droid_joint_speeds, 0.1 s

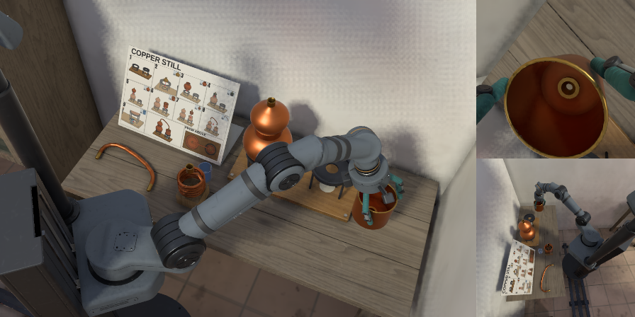R joints 21 -29 54 56 -25 60 -141, 785 -7 902, 33 -7 -94, -64 -75 -17, 115. Torso joints 707. Base. Camera 171 -600 2121, 18 57 -80, 95 -30 1

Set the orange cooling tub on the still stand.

[-0.21, -0.11, -0.18, 0.06, -0.08, 0.18, 0.04, 0.18, 0.000, 0.000, 0.000, 0.00]
